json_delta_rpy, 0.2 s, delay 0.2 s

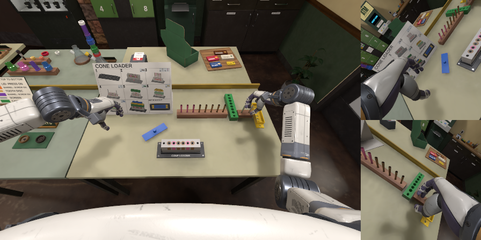R 585 -339 137, -4 18 -98, 99 14 -2, 26, tips 15 26 124, 24 68 125, 6 67 125, -10 40 66, -22 39 59. L 464 267 216, 0 0 -100, -91 41 0, 59, tips 15 -9 124, 24 -84 126, 6 -84 125, -10 -40 66, -22 -39 60. Base. Head 0 55. Camera 123 0 707, 57 0 -82, 0 -100 0

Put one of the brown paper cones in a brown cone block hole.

{"right": {"position": {"x": 17.3, "y": 27.7, "z": 4.9}, "rotation": {"roll": -2.7, "pitch": -0.9, "yaw": 3.2}}}
